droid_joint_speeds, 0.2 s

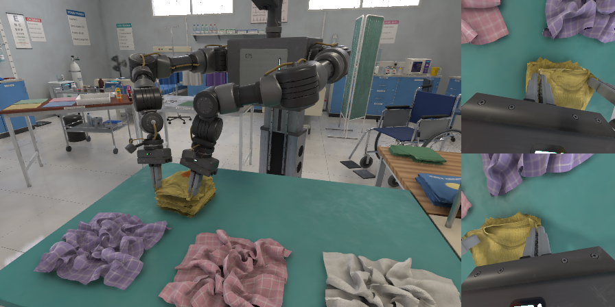R joints 87 20 -109 83 -54 -4 140, 609 -120 854, 18 21 -96, 23 -96 -17, 3. L joints 84 8 -100 81 -67 -14 167, 586 28 869, 23 -14 -96, 7 -99 16, 5. Torso joints 752. Base. Camera 1086 540 1277, -75 -55 -37, -59 81 0

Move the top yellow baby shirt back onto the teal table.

[0.09, 0.01, 0.03, 0.04, -0.08, 0.13, -0.07, 1.00, 0.06, 0.04, 0.03, 0.08, -0.04, 0.06, -0.09, 1.00, 0.000, 0.000, 0.000, 0.00]
